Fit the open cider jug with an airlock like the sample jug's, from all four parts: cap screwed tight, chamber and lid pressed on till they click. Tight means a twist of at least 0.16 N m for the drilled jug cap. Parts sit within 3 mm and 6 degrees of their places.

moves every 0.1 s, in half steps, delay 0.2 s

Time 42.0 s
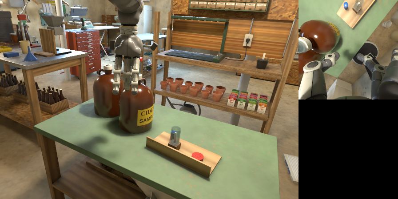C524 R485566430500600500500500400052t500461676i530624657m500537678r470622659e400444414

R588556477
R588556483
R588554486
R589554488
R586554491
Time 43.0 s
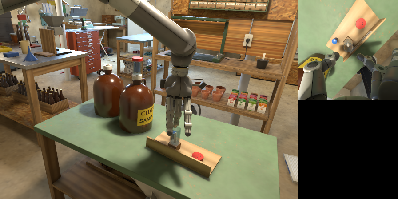C524 R529596421499600500500500400052t500461676i530624657m500537678r470622659e442477416

hold
hold
hold
hold
R499512499
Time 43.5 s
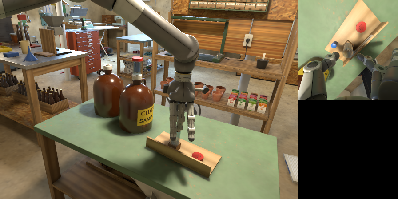C524 R532599421500600500500500400052t500461676i530624657m500537678r470622659e446482415

R497526500
R497538500
R500544500
R501546499
R501542499
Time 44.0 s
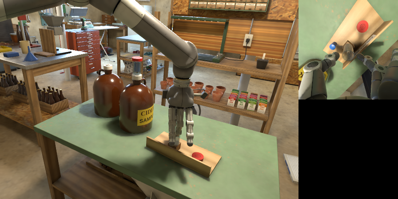C524 R531606421500600500500500400052t500461676i530624657m500537678r470622659e446485416

R500532500
R499520501
R499510499
hold
R500500500
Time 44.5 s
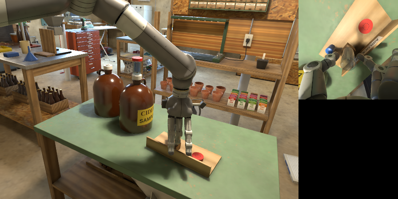C524 R531615421500600500500500400052t500461676i530624657m500537678r470622659e449491416

hold
Rt500504500m500496500r500502498
Rt500512500m500488500
Rt500512500m500488500
Rt500504500m500497500r500503497
Rt500506498i500498502m500491497r500502498
